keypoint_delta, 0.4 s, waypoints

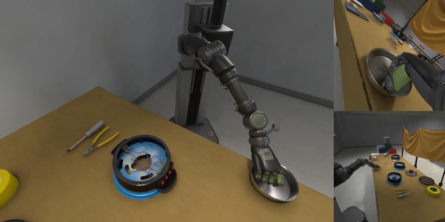R 374 561 277, 14 97 -19, 7 -21 -98, 17, tips 18 27 96, 20 72 98, 7 50 71, -12 47 63, -26 44 58. Camera 579, 1 66 75, 100 -2 0

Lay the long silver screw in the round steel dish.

R500496499499501504499499496t500499501i500500500m500500500r500500500l500500500
